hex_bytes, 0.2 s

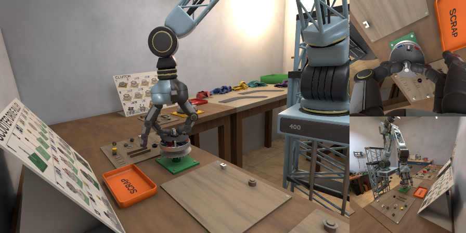R -25 225 628, 0 100 0, -99 0 -11, 16, tips 0 -24 158, 30 95 176, 0 16 159, -30 94 176. Base. Camera 321, -2 26 97, 100 9 0

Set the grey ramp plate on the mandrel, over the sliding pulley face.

7FD7FE810800800800FDC800800800800800800800800800800800800800800800
